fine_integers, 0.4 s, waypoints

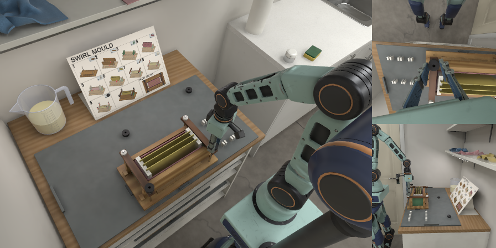R 323 10 168, 0 0 -100, -33 95 0, 33. Base. Camera 0 470 1052, 42 -39 -82, -60 -80 8
32258,1026,16832,5180,-30967,10,3252,0,0,0

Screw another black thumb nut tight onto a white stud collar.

32258,923,16832,7554,-30480,12,4773,-2,-2,0
